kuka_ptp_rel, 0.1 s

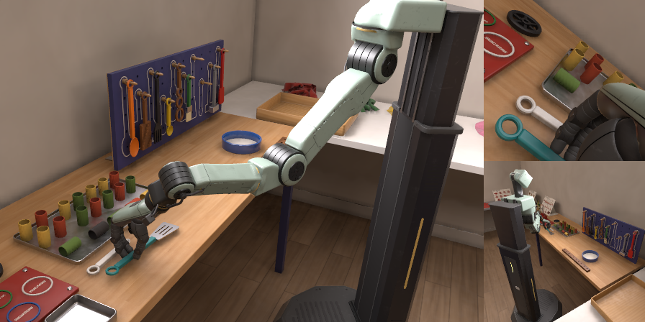R joints -33 46 58 147 86 -120, 747 319 34, 0 0 -100, 87 -49 0, 11, tips 20 42 148, 31 72 150, 8 72 150, -13 50 68. Torso joints 578. Base. Camera 582 1294 744, -10 -90 -42, -100 8 5

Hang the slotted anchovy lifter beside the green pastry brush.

PTP_REL {A1 0.47, A2 -1.32, A3 3.68, A4 -0.47, A5 1.02, A6 -0.77}
GRIP(0.0)
